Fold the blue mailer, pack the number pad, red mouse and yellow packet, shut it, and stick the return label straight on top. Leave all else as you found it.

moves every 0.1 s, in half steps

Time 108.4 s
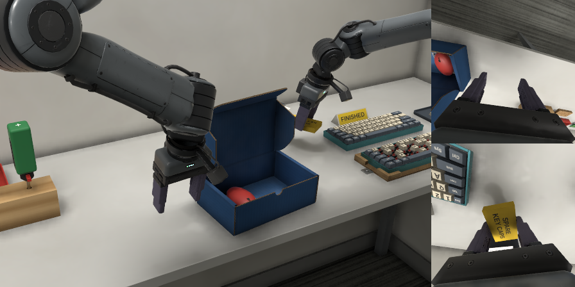C528 R564661589479597512448500415054e644570544 L484645467487597521416500446068e448541400

R501496501 L500496500
R500484500e501484501 L500484500e493484504
R500470500e500466503 L500468500e496468504
R499460501e499458501 L499460501e499458501
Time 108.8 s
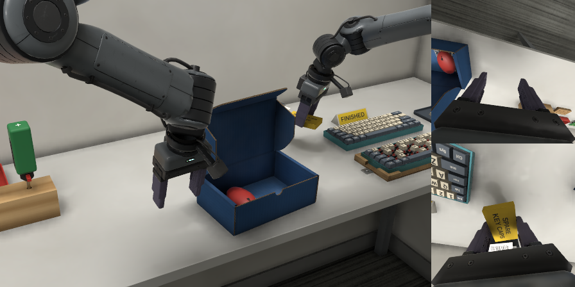C528 R564657590479597513448500415054e644567544 L484641467487597521416500446068e447537401

R500460500e500458500 L501462499e500458500
R500470500e500466500 L501470499e500468500
R500486500e500484500 L501484501e500484500
Le500498500
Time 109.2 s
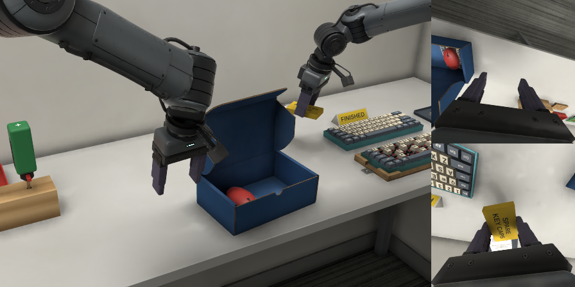C528 R564651590479597513448500415054e644560544 L484635467487597521416500446068e447531401

L500500500
hold
hold
R497498456500506500500
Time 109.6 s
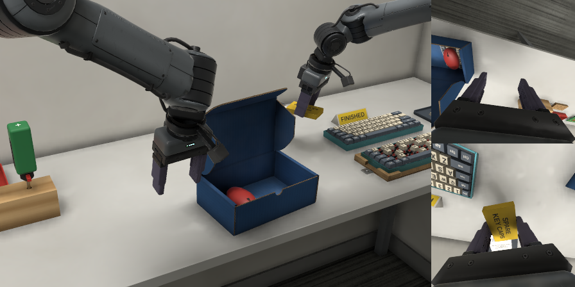C528 R564651589480597513447500415054e644560544 L484635467487597521416500446068e447531401

R492498414500512500500
R494498392500514500500
R497496398500514500500
R502498401500514500500
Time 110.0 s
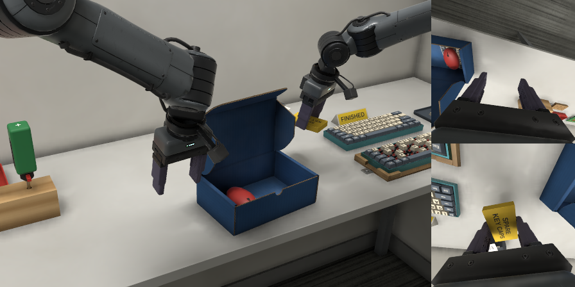C528 R563650566481597514439500421054e649557534 L484635467487597521416500446068e447531401

R507500400501514501500
R512500400503514500500
R516500401501514499500
R514500401500514500500
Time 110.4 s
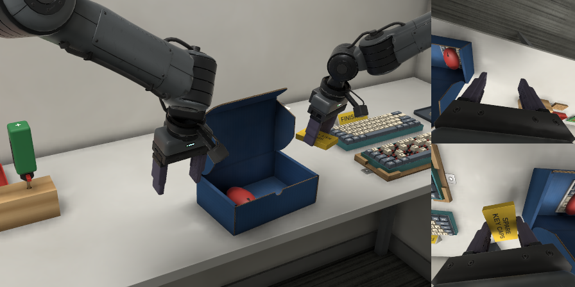C528 R565651544483597517431500428054e652553527 L484635467487597521416500446068e447531401

R507500403500514500500
R487500408500516500500
R464500416501518499500
R438500432501516499500
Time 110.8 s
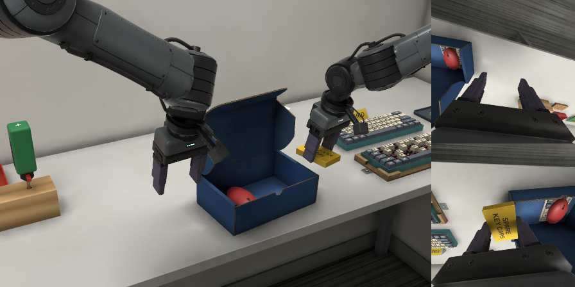C528 R561650524485597519423500437054e647556514 L484635467487597520416500446068e447531401

R421502449500514500500
R413506467500514500500
R418512481500512500500
R438526507500508500500
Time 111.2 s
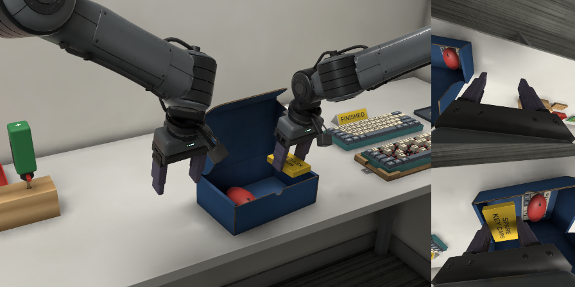C528 R542653517486597520417500444054e628564502 L484634467486597520416500446068e447531401

R461540529
R484558526
R496570510 L500500500
R500572500
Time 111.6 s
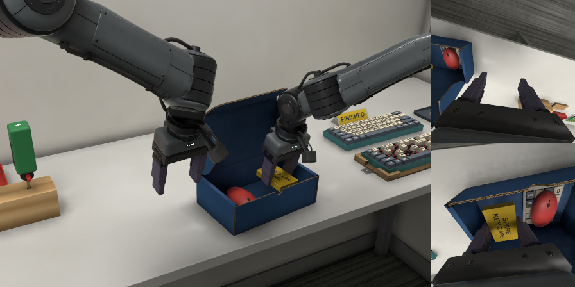C528 R539666522487597521417501445054e620568503 L484635467487597520416500446068e447531401

R500564500
R501548501
R501530501
R500514500
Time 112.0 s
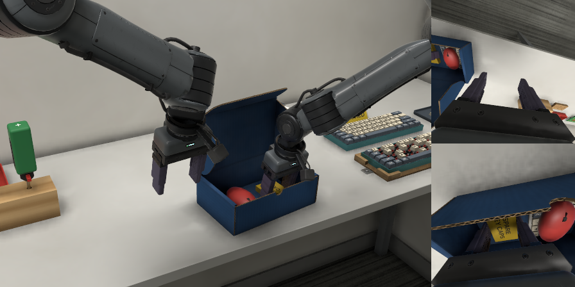C528 R539676522487597520417500445054e616570504 L484635467487597521416500446068e447531401

R500504500
hold
hold
R500500500
hold
R500500500
hold
R500500500500500500514
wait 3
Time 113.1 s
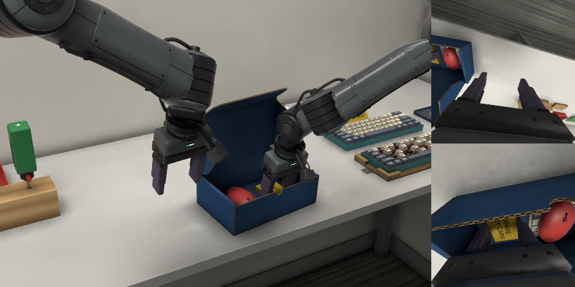C528 R539676522487597520417500445054e616570504 L484635467487597521416500446068e447531401

hold
hold
R501488499 L497492511499490499496
R503462497 L491472539496464493500
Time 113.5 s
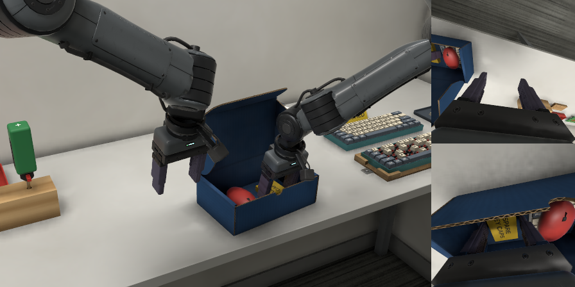C528 R539675522487597520417500445068e616570504 L484634467486597520418500443068e447531401

R507434490 L486456563496442490500
R515416478 L483452572495436491500
R529416472504496499496 L483452569493434490500e541550511
R550426483511486497500 L483452569495434489496e546556517
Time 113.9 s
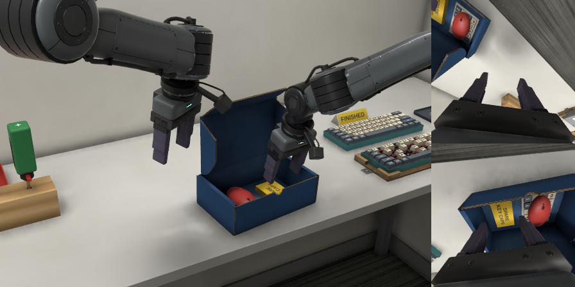C528 R541660518486597520417500444068e624565501 L481625480487599511447502415064e454539403

R568446504521474496500 L481452570495436491500e537568533
R583474534531462492496 L488454572495436489500e521574554
R579492563538454491496 L495454573495436491500e507572574
R563500584541452491496 L517460578495438491500e504572588
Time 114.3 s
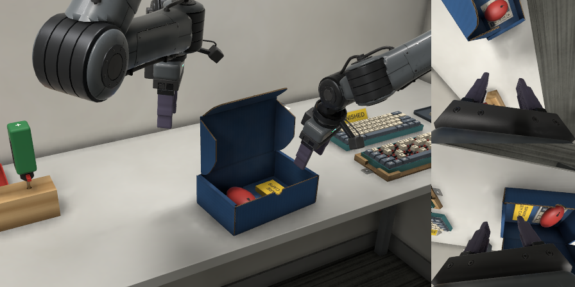C528 R559650524483591537436518426060e639560509 L478613498493600500501500400060e459555414

R549500595540452492496 L541470577495446491500e506568596
R539500601538454491496 L568484571496460493500e512560594
R536500604538454491496 L585496563497470494500e518550588
R533500601537454492496 L589500556499476496500
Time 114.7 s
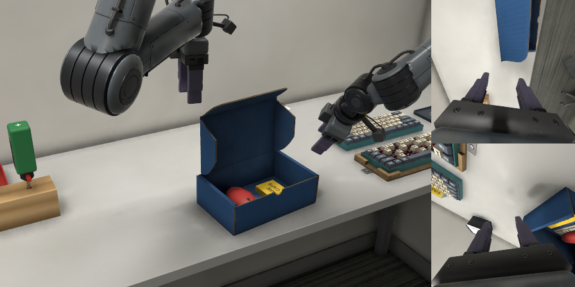C528 R568651546472579555467546417052e648557526 L491609514499600495533496406060e461568434

R534500603537454492496 L592502556499478496500
R534500603537454492496 L593502557499478496500
R526500602537454492496 L592502556499480496500
R510500604540454492496 L592502556499480496500
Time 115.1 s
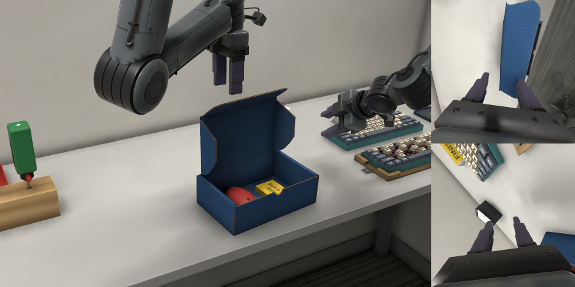C528 R575650569455564562499570428044e653552543 L512609526502600494548494412060e470576453

R491502600540452492496 L575500547499482496500
R465504594538450491496 L540498525500490497500
R444504589538452491496e467514559
R432506582537454492496
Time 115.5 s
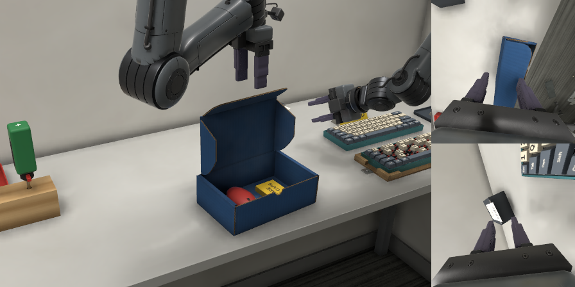C528 R568651590435548559526587457036e649552555 L522609533504600494555493417060e476578462

R442504569530462494496
R471502536516480496500
hold
hold
